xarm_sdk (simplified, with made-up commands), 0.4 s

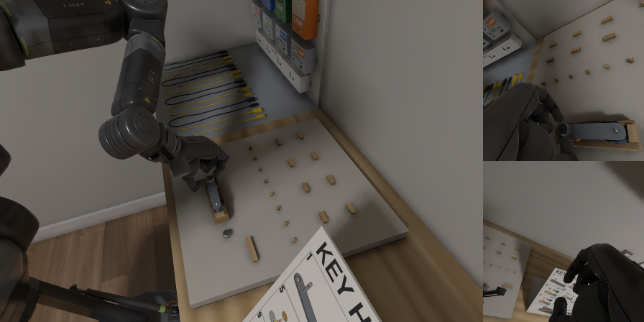R 299 46 563, 0 0 -100, 100 0 0, 11, tips 18 29 106, 17 65 108, 6 44 74, -10 40 66, -21 39 60. L 351 215 66, 0 0 -100, -72 -69 0, 11, tips 18 -28 106, 17 -66 108, 6 -43 74, -10 -40 66, -22 -39 59. Base. Camera 472 -204 533, -8 71 -70, 99 -1 -12
right.set_servo_cartesian([298.7, 46.1, 562.7, -179.9, 0.2, 90.0])
right.set_gripper_position(98)
right.move_thumb(17.6, 28.5, 106.4)
right.move_index(17.4, 65.3, 107.7)
right.move_middle(6.1, 43.8, 74.2)
right.move_ring(-10.2, 40.0, 66.3)
right.move_little(-21.0, 39.1, 60.0)
left.set_servo_cartesian([351.1, 214.9, 65.9, 179.8, -0.2, -46.4])
left.set_gripper_position(100)
left.move_thumb(17.6, -28.4, 106.4)
left.move_index(17.4, -65.8, 107.9)
left.move_middle(6.5, -43.4, 74.1)
left.move_ring(-9.8, -40.4, 65.7)
left.move_little(-21.7, -38.5, 59.0)
base.move(0.0, 0.0, 0.0)

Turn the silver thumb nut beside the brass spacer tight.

right.set_servo_cartesian([298.5, 46.0, 562.7, -179.9, 0.2, 90.0])
right.set_gripper_position(99)
right.move_thumb(17.8, 27.8, 106.5)
right.move_index(17.3, 65.4, 107.7)
right.move_middle(6.1, 43.9, 74.8)
right.move_ring(-10.3, 40.8, 65.9)
right.move_little(-20.4, 38.8, 59.9)
left.set_servo_cartesian([351.1, 215.2, 65.5, 179.8, -0.1, -46.6])
left.set_gripper_position(57)
left.move_thumb(17.6, -33.4, 106.4)
left.move_index(18.3, -60.8, 107.9)
left.move_middle(6.5, -43.5, 74.3)
left.move_ring(-9.9, -40.5, 65.3)
left.move_little(-21.5, -38.6, 59.0)
base.move(0.0, -0.1, 0.0)
